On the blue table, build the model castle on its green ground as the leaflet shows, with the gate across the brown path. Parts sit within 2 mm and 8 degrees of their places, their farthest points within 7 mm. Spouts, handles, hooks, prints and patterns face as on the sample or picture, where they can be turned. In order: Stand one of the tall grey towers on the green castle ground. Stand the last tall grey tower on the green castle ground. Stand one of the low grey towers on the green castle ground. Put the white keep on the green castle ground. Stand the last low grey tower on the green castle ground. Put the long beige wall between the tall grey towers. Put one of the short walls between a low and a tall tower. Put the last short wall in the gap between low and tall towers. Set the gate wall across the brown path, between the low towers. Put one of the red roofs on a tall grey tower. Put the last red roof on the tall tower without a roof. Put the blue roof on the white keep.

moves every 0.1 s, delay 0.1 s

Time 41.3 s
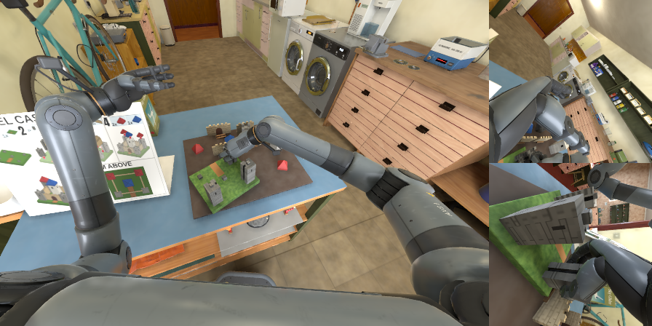C552 R486626364461576551421500439045t515516623i526578624m506578624r486542557e587582296 L448550359598497522521485404096t517513622i529394623m506393625r482393621e418615263 E503552

R501496499r500499505
R503485496r500499505
R506473494t500497500i500503500m500503500r500499504
R511463493501500501500t500496500i500504500m500504500r500499504
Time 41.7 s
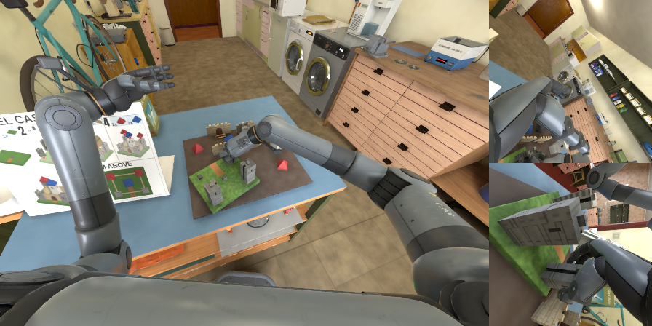C552 R487622362461576551421500439053t516512623i527582624m506582624r487541564e590580295 L448550359598497522521485404096t517513622i529394623m506393625r482393621e418615263 E503552

R518460496502500502500e521483495
R531468504503499502500
R541479512503499502500
R545489517503499503500
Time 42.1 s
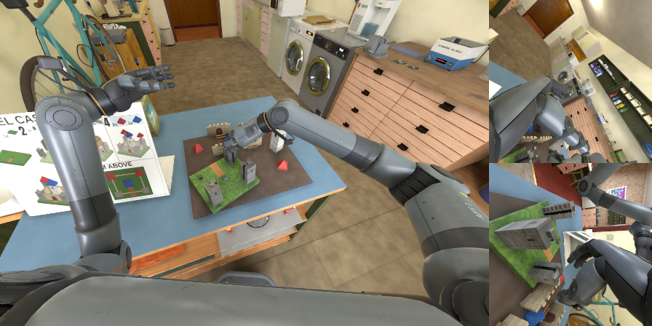C552 R498607363459573554421501439061t516508623i527585624m506585624r487540567e599575292 L448550359598497522521485403096t517513622i529394623m506393625r482393621e418615263 E503552

R546494519503499503500
R546498519503499503500
R546499520503500503500
R546501520503500502500e507498494
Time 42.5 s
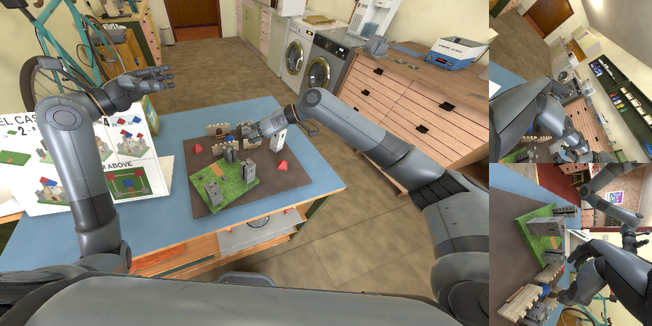C552 R518604371455569557422500438061t516508623i527586624m506585624r487540567e604575287 L448550359598497522521485404096t517513622i529394623m506393625r482393621e418615263 E503552

R546502520504499502500e505497496
R543504519504499502500e502499498
R536506518503500502500e499501501
R524509514503500502500e496503503
